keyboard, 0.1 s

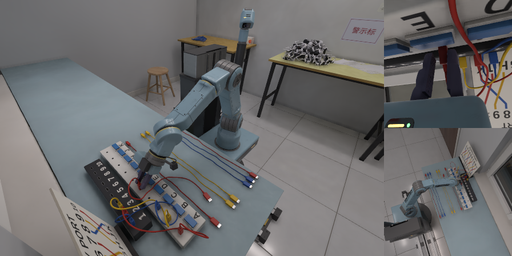R -158 508 353, -44 78 -45, 72 0 -69, 19. Base. Camera 555, 1 60 80, 100 -2 0

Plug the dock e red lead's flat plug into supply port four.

> d2 r3 w2
